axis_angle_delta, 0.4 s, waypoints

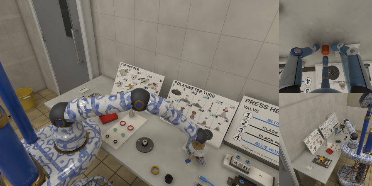R 491 -511 822, 36 -6 -93, 61 77 19, 37, tips 0 -27 147, 23 13 146, -23 13 146. Base. Camera -168 -576 1631, 66 49 -57, 61 -79 2

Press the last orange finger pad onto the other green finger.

position: 0.1 -0.1 -0.2; gripper: 1.4; thumb: 0.0 1.2 0.0; index: -1.0 -0.5 0.0; middle: 1.0 -0.6 0.0
base: 0.0 0.0 0.0
